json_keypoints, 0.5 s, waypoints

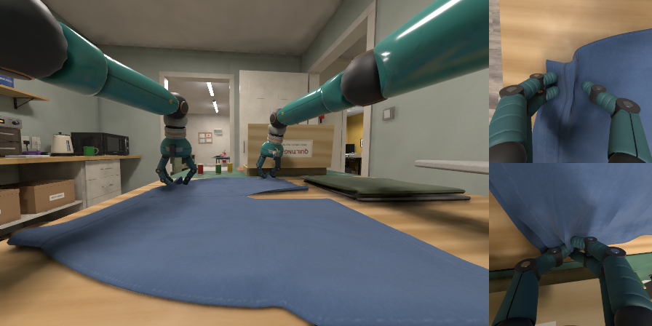R 795 -319 19, 40 4 -91, 16 98 11, 0, tips 0 -7 142, 12 7 144, -12 6 144. L 751 22 19, 31 1 -95, -18 -98 -7, 32, tips 0 25 144, 12 -26 146, -12 -23 145. Base. Camera 174 -27 110, 95 -30 -6, -30 -95 0
{"right": {"points": [746.8, -323.1, 128.7, 793.7, -328.4, 17.9, 796.9, -308.8, 20.1], "thumb": [0.0, -7.0, 142.5], "index": [11.5, 7.2, 143.9], "middle": [-11.5, 6.2, 143.9]}, "left": {"points": [714.0, 20.8, 133.1, 746.1, -3.4, 17.0, 755.3, 48.0, 20.7], "thumb": [0.0, 24.8, 144.2], "index": [11.5, -25.9, 145.9], "middle": [-11.5, -23.5, 145.1]}, "base": [0.0, 0.0, 0.000]}

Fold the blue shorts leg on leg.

{"right": {"points": [747.7, -323.0, 126.4, 794.6, -328.4, 15.6, 797.7, -308.8, 17.8], "thumb": [0.0, 13.6, 129.6], "index": [11.5, -9.8, 135.8], "middle": [-11.5, -8.4, 136.3]}, "left": {"points": [713.6, 18.0, 130.3, 746.4, -2.7, 14.5, 754.3, 41.7, 17.7], "thumb": [0.0, 17.1, 141.7], "index": [11.5, -18.8, 144.0], "middle": [-11.5, -18.2, 144.4]}, "base": [-0.1, 0.0, 0.000]}
